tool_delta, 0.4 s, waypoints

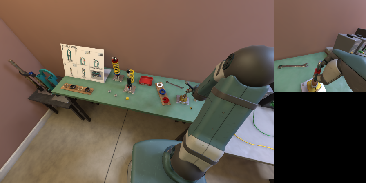R 389 660 502, -23 87 43, 88 0 48, 7, tips 16 30 124, 15 61 125, 7 45 63. Base. Camera 798, 0 80 60, 100 0 0

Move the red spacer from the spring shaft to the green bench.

R537500434500500500493t501510498i501490497m500500500
